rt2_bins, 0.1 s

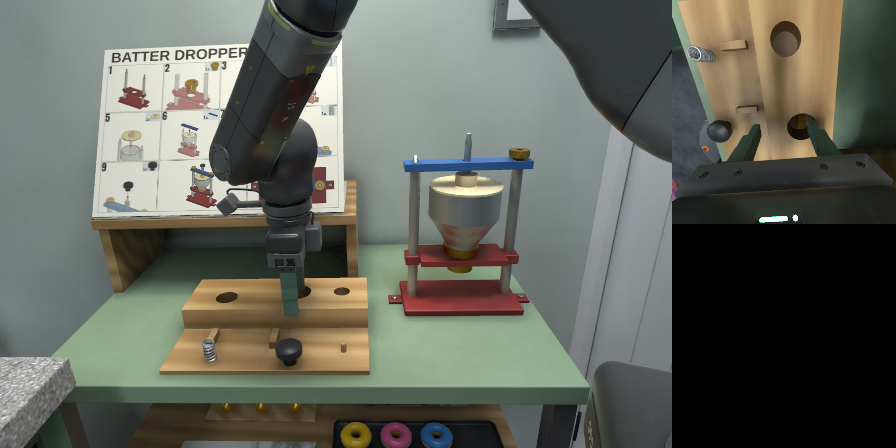R 548 -248 53, 0 0 -100, 36 -93 0, 66. Camera 246 261 392, 38 -85 -36, -92 -40 -4

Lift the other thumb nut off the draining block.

0 130 124 130 125 126 128 192
